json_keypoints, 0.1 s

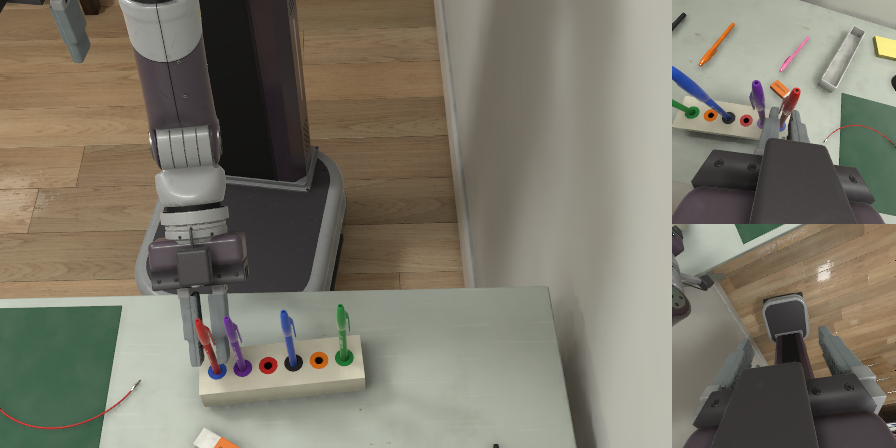R 347 -30 268, 0 0 -100, 0 -100 0, 94. L 586 192 78, 74 19 -64, 25 -97 0, 16. Camera 920 412 847, -55 -12 -83, -16 99 -4
{"right": {"points": [347.2, -29.9, 388.4, 347.0, 26.9, 268.3, 347.0, -87.1, 268.4]}, "left": {"points": [496.7, 169.2, 155.4, 590.2, 174.4, 78.2, 581.3, 209.5, 78.3]}}

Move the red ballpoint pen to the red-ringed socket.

{"right": {"points": [347.1, -30.2, 388.3, 347.0, 26.7, 268.3, 347.0, -87.3, 268.4]}, "left": {"points": [496.6, 169.3, 155.4, 588.1, 182.3, 78.2, 583.2, 201.8, 78.2]}}
